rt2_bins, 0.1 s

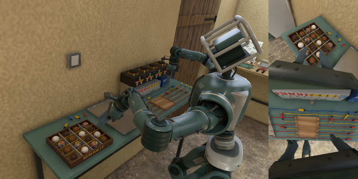R 357 -302 177, 0 -1 -100, 0 -100 1, 110. L 497 340 154, 61 28 -74, 42 -91 1, 43. Base. Camera 51 992 731, 36 -82 -45, -89 -45 10

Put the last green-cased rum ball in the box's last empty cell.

1 128 128 128 128 128 128 0 128 128 128 128 128 128 155 128 128 128
